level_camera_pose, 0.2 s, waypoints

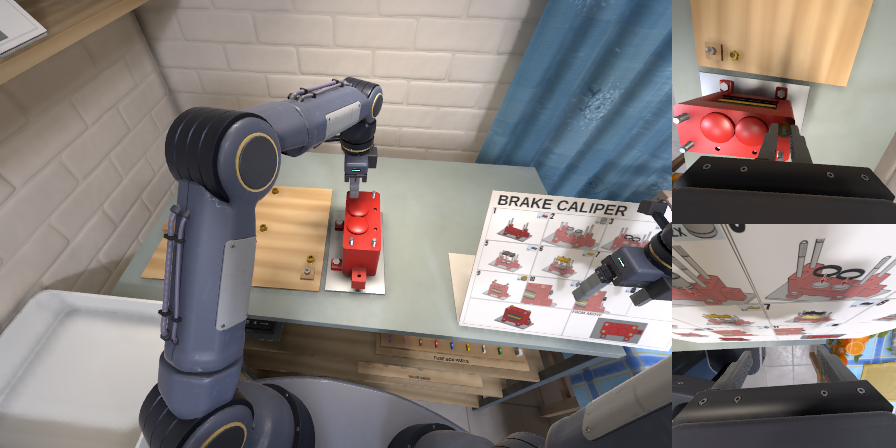R 493 495 240, -1 100 0, 100 1 -8, 92. L 43 496 518, 1 100 0, 4 0 100, 16. Base. Head 12 50. Camera 1462, 0 77 64, 100 0 0
R623624310499600500600501492092 L511624380501600500504500600016 B500500500 E500500

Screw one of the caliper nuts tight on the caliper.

L511624380501600500534500594000
